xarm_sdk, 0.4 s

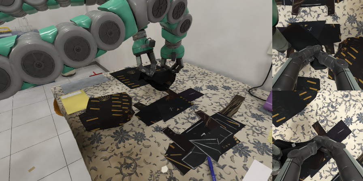R 918 -33 902, 27 31 -91, 86 -50 8, 0, tips 0 1 143, 12 -1 146, -12 10 144. L 815 -17 904, 11 -37 -92, -99 -10 -8, 0, tips 0 0 143, 12 1 146, -12 -9 145. Camera 503 -536 1180, 37 77 -52, 90 -44 -1
right.set_servo_cartesian([917.8, -32.9, 901.7, 174.8, -23.7, 62.3])
right.set_gripper_position(0)
right.move_thumb(0.0, 1.3, 143.1)
right.move_index(11.5, -0.6, 146.1)
right.move_middle(-11.5, 10.3, 143.7)
left.set_servo_cartesian([815.1, -17.3, 903.9, -175.4, -22.0, -85.9])
left.set_gripper_position(0)
left.move_thumb(0.0, -0.5, 143.2)
left.move_index(11.5, 0.7, 145.9)
left.move_middle(-11.5, -9.1, 144.9)

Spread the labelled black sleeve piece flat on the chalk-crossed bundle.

right.set_servo_cartesian([916.4, -50.6, 866.7, 174.8, -23.7, 62.3])
right.move_thumb(0.0, 19.4, 131.7)
right.move_index(11.5, -18.0, 136.4)
right.move_middle(-11.5, -0.1, 139.5)
left.set_servo_cartesian([813.1, -36.0, 868.4, -175.3, -22.0, -85.9])
left.move_thumb(0.0, -18.8, 131.3)
left.move_index(11.5, 18.4, 135.7)
left.move_middle(-11.5, 4.3, 138.6)
